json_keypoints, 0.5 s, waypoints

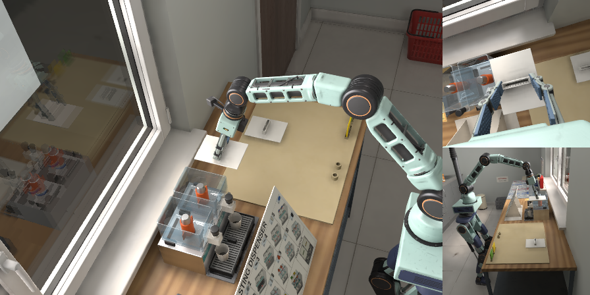R 710 -68 295, 29 0 -96, 0 -100 0, 68. Base. Camera 205 952 1583, 29 -59 -75, -93 -36 -8
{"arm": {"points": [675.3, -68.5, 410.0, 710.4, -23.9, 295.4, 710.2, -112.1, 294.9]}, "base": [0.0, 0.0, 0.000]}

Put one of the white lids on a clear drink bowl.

{"arm": {"points": [699.0, 124.7, 450.7, 734.1, 164.2, 336.0, 733.9, 85.7, 335.8]}}
